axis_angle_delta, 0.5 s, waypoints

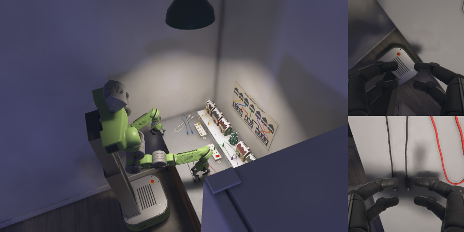R 463 -305 63, -14 2 -99, 98 -10 -14, 25, tips 19 -21 131, 18 20 131, -18 21 131, -18 -21 131. L 302 190 52, 0 1 -100, 77 -64 -1, 25, tips 18 20 131, 18 -21 131, -18 -21 131, -18 21 130. Base. Camera 78 -1061 1532, 21 67 -71, 93 -36 -7

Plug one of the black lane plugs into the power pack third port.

right position: -0.6 0.5 -1.9; rotation: -0.07 0.20 0.98 4.5; thumb: 0.0 0.0 0.1; index: 0.0 0.1 0.0; middle: 0.0 0.0 0.0; ring: 0.0 -0.1 0.0
left position: 0.1 -0.1 0.0; gripper: 2.5; index: 0.0 0.0 0.0; middle: 0.0 0.0 0.0; ring: 0.0 0.0 0.0
base: 0.0 0.0 0.0
